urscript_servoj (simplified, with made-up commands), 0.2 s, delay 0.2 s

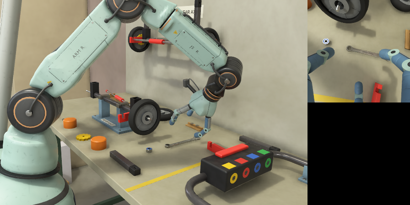R joints 31 25 94 38 79 -32, 427 -109 106, -1 62 -78, 96 -22 -19, 91, tips 0 -58 147, 44 25 147, -44 25 147. Torso joints 157. Base. Camera -231 -784 422, 58 77 -25, 80 -60 2
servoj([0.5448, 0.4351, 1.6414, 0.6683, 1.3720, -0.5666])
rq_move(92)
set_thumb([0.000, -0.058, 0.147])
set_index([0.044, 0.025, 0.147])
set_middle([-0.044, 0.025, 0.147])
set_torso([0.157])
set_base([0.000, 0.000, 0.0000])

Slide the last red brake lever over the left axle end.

servoj([0.4328, 0.4459, 1.5159, 0.3525, 1.1424, -0.4299])
rq_move(147)
set_thumb([0.000, -0.044, 0.147])
set_index([0.028, 0.017, 0.147])
set_middle([-0.029, 0.017, 0.147])
set_base([0.000, 0.000, 0.0003])
